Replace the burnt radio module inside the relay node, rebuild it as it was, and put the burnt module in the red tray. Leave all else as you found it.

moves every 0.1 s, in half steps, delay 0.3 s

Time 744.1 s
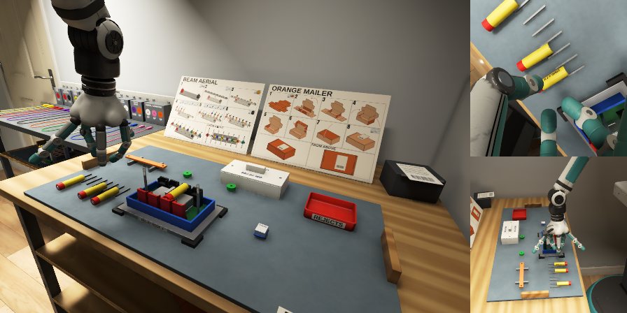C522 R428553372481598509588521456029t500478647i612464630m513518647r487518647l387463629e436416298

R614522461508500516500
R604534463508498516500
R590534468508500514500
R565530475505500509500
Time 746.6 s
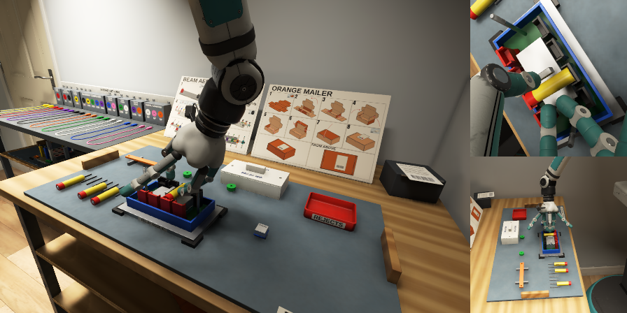C522 R475560357458588521579547461022t500473647i612464629m509512647r491512647l388464630e468422294

Rl499500499
Rl501501501
Rl502501501
Rl502501502
Rl503501502
hold
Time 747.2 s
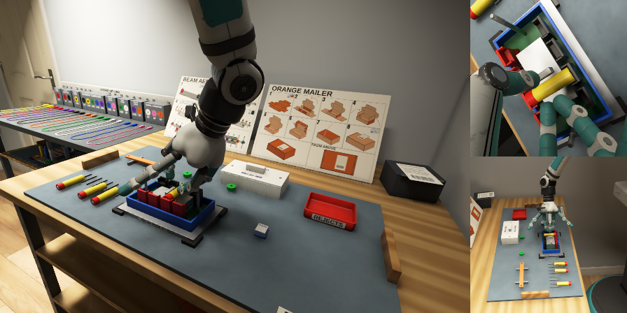C522 R475560357458588521579547461019t500472647i611464629m508510647r492510647l385463627e468422294

R501500497
R499508498
R497516499
R499520498
R501520497
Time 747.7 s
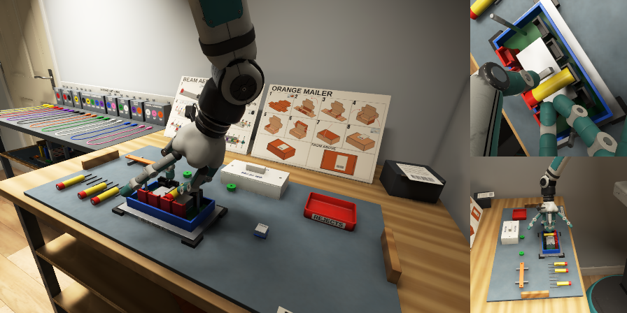C522 R475560356458588521579547461019t500472647i611464629m508510647r492510647l389464630e469422294

R502514499
R497510499
R494504500501500502500
R489500504
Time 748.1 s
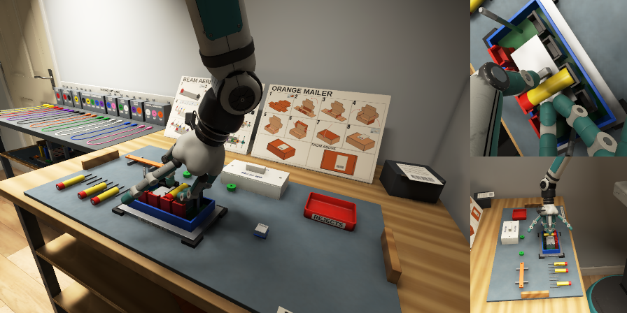C522 R475565357458588521579547461019t500472647i611464629m508510647r492510647l389464630e470425296

R485498506m499500500r500501500
R485498506
R486498503499498498500m500498500
R488496502498498494500m500495499r501496498
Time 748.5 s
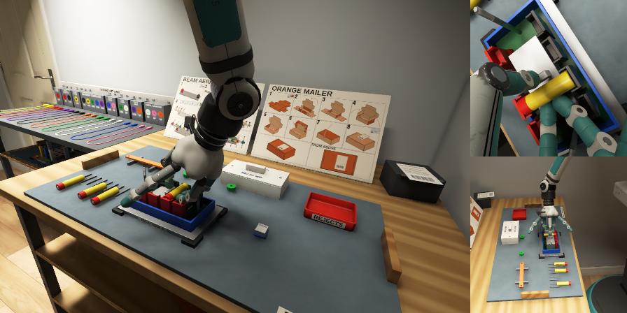C522 R474566357457588521579548461019t500472647i611464629m507510647r493510647l389464630e470426297

R488494502497500493500m500492498r501493497
R490494502497500493500m501488496r502489496
R490492502495500493500m501485494r503485494
R490492502496500495500
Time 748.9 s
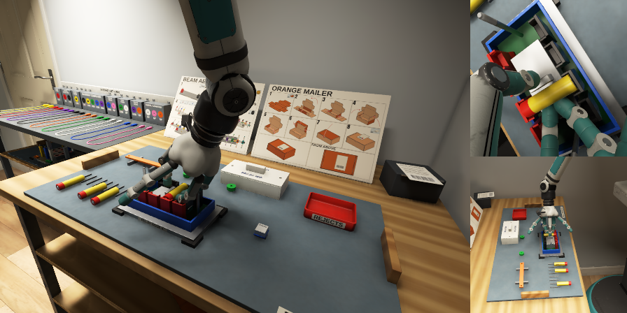C522 R473565358459589520580545461023t500472647i611464629m507514648r492514648l389464630e468425297

R490492502499500496500
hold
hold
hold
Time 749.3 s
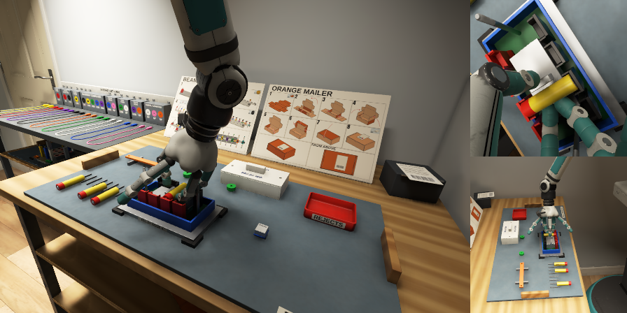C522 R473565358465592517583539460023t500472647i611464629m508513648r493513648l389464630e466423297

R489496504500500500500
R487496505499500498500
Rm499497498r500497498
Rm499495497r500495497
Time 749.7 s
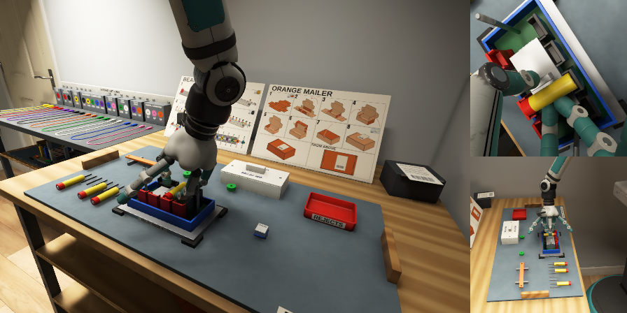C522 R473564358466592517583538459022t500472647i611464629m508512648r493512648l389464630e465423296

Rm499492496r500492496
R490498502m499488494r500488494
R492498501m499483492r501483492
R499496496501500504500m499480491r502480491
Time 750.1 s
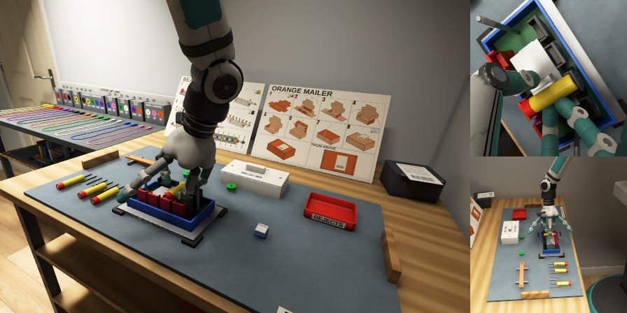C522 R473564358467593516584537459024t500472647i611464629m507514648r492514648l389464630e464422296

R508496493502500506500
R508498493504500509500
R506502493506500511500m500509504r501508504
R505508496506500511500m500521508r501521508
